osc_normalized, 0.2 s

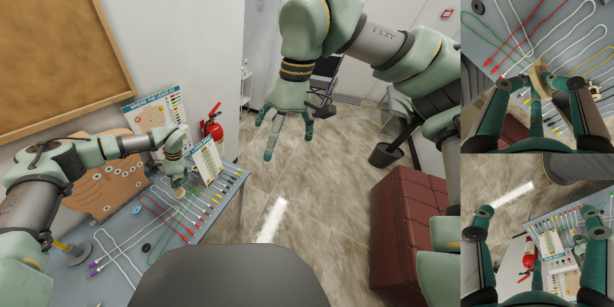R 432 -134 1220, 0 0 -100, 0 100 0, 142, tips 0 -82 147, 71 41 147, -71 41 147. L 501 224 918, -13 15 -98, 71 70 1, 6, tips 0 16 146, 5 -7 143, -6 -6 143. Base. Camera 110 -2 1470, 72 -1 -69, -2 -100 0

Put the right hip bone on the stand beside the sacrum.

[-0.003, 0.005, 0.002, 0.000, 0.000, 0.000, -1.00, 0.000, 0.000, 0.000, 0.000, 0.000, 0.000, 0.000, 0.000, 0.000, -0.213, -0.159, 0.116, -0.116, -0.109, -0.002, 1.00, 0.000, 0.007, 0.002, 0.019, -0.004, 0.010, -0.019, -0.003, 0.013, 0.000, 0.000, 0.000]
